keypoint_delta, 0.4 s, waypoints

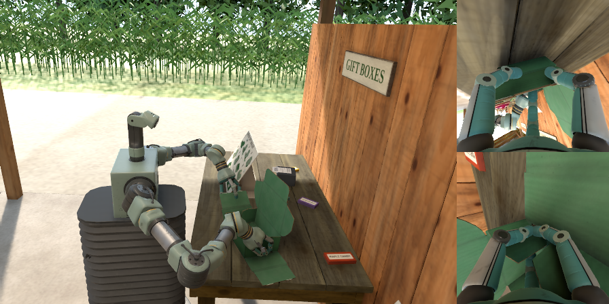R 212 881 1166, 65 70 29, -76 62 21, 0, tips 0 -6 145, 4 3 145, -11 2 147. L 72 802 1462, 43 76 -48, 71 5 71, 43, tips 0 31 146, 25 -14 146, -25 -14 145. Base. Camera 904, 2 36 93, 100 -5 0

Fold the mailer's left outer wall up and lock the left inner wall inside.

R497523499524473502489506515t500521486i476486479m532487476 L535456437476521503466505492t500503500i504498501m496498501 B500500500
